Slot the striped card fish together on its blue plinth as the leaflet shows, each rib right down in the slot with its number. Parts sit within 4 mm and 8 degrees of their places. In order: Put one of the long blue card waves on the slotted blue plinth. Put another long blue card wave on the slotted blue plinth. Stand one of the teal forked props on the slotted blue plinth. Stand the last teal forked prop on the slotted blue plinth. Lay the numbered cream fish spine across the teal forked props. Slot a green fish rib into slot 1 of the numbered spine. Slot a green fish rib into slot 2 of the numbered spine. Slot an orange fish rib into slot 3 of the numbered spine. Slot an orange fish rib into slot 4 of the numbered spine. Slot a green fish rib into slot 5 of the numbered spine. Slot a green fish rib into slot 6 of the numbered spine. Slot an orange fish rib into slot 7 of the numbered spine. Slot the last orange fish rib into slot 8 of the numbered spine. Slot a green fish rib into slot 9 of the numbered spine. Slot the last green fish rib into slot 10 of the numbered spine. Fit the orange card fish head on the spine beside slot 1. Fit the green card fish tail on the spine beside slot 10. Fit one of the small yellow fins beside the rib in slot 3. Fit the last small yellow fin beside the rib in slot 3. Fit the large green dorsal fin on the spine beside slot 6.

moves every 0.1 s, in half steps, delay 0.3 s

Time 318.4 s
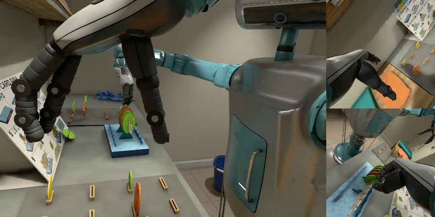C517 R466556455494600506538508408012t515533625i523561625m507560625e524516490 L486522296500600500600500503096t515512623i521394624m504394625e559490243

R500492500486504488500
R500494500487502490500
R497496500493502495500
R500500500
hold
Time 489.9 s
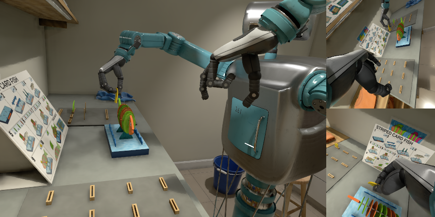C517 R460541434527592470409514461000t514528625i520541616m505543614e514495517 L533522348500600501592500461044t515494621i515413622m506456574e616497309

R517484512478476517500
R519490511477478519500
R520498512477478519500
R520500512476480521500
R520502512476484521500e518538545
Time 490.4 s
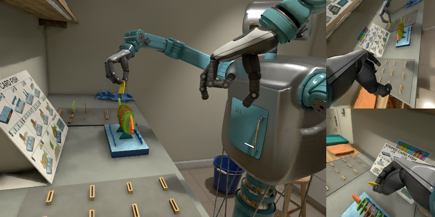C517 R464534436522589459421491439000t514528625i520541616m505543614e517502529 L533522348500600501592500461044t515494621i515413622m506456574e616497309

R520502512475486523500e521534542
R521504514474488526500
R523500513474492528500
R524504514476496527500
R522504511474498526500
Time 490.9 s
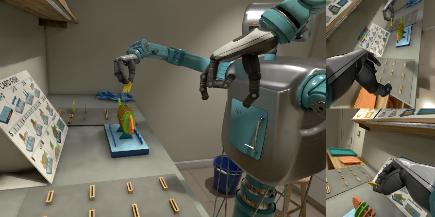C517 R469534438511582443436462433000t514528625i520541616m505543614e522512541 L533522348500600501592500461044t515494621i515413622m506456574e616497309

R523504513476502527500
R523504513477506529500
R524504511477510529500
R523506510478512527500
R523512510481514525500
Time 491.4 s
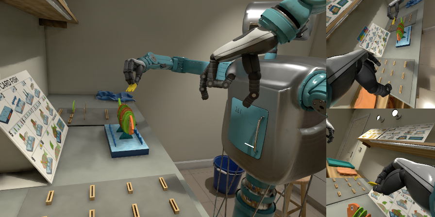C517 R474534441492568427451434444000t514528625i520541616m505543614e529523550 L533522348500600501592500461044t515494621i515413622m506456574e616497309

R522518508483516524500
R522530508485518522500e535580505
R522540508485522522500e538584500
R522548508486526521500e540578496
R523548507486528521500
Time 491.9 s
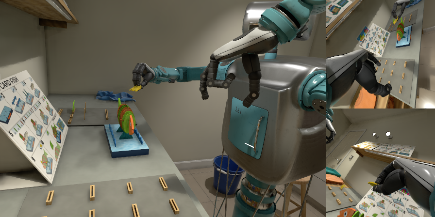C517 R479536444468550419463415462000t514528625i520541616m505543614e538540554 L533522348500600501592500461044t515494621i515413622m506456574e616497309

R523550507488530520500
R522552505492532519500
R522554505494534515500
R522554505496534514500
R521554504497532512500
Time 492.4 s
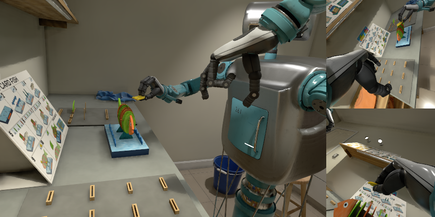C517 R484547446441532426474406480000t514528625i520541616m505543614e548558552 L533522348500600501592500461044t515494621i515413622m506456574e616497309

R517556502496530511500
R511552501496522508500
R506546501499512506500
R502536499501506502500
R499524498
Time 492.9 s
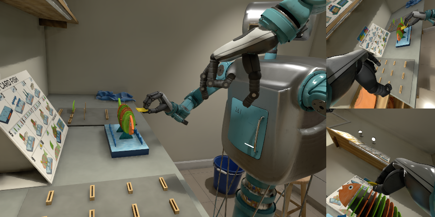C517 R488561448419521446481402491000t514528625i520541616m505543614e556572545 L533522348500600501592500461044t515494621i515413622m506456574e616497309

R499512498
hold
R500502500
hold
hold
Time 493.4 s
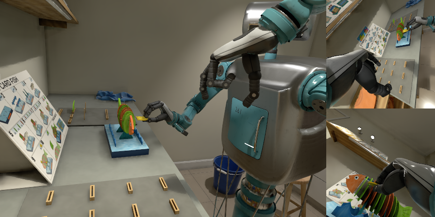C517 R488568448416520449482402491000t514528625i520541616m505543614e558575543 L533522348500600501592500461044t515494621i515413622m506456574e616497309

hold
hold
hold
R497500500
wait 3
R497498500492500496500
R492496499484502492500
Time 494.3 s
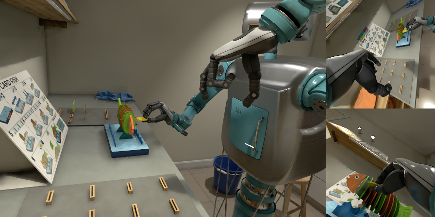C517 R488568448416520449482402491000t514528625i520541616m505543614e558575543 L533522348500600501592500461044t515494621i515413622m506456574e616497309

R488498497486502496500
R486500496493500498500
R485500494
R485500494
hold
